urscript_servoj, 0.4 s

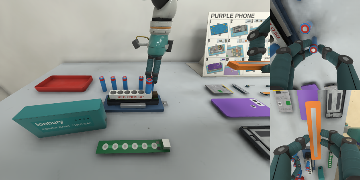R joints 96 89 -77 131 -83 79 63, 367 -263 171, -1 1 -100, -100 -2 1, 18, tips 0 -18 145, 12 17 145, -12 17 145. L joints 105 19 -90 69 -85 74 50, 494 -71 59, -2 0 -100, 93 -37 -2, 8, tips 0 13 145, 12 -14 147, -12 -11 146. Torso joints 445. Base. Head 0 38. Camera 191 0 238, 79 0 -62, 0 -100 0
servoj([1.6723, 1.5527, -1.3514, 2.2910, -1.4498, 1.3785, 1.0941]) # right
rq_move(218) # right
set_thumb([0.000, -0.018, 0.145]) # right
set_index([0.012, 0.017, 0.145]) # right
set_middle([-0.012, 0.017, 0.145]) # right
servoj([1.8329, 0.3239, -1.5715, 1.1963, -1.4850, 1.2974, 0.8664]) # left
rq_move(238) # left
set_thumb([0.000, 0.013, 0.145]) # left
set_index([0.012, -0.014, 0.147]) # left
set_middle([-0.012, -0.011, 0.146]) # left
set_torso([0.445])
set_base([0.000, 0.000, 0.0000])
set_head([-0.0017, 0.6645])

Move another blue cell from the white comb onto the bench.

rq_move(247) # right
set_thumb([0.000, 0.012, 0.129]) # right
set_index([0.012, -0.006, 0.135]) # right
set_middle([-0.012, -0.006, 0.135]) # right
servoj([1.8345, 0.3253, -1.5711, 1.1990, -1.4850, 1.2983, 0.8684]) # left
rq_move(227) # left
set_thumb([0.000, 0.016, 0.145]) # left
set_index([0.012, -0.017, 0.147]) # left
set_middle([-0.012, -0.015, 0.146]) # left
set_base([0.000, 0.000, 0.0002])
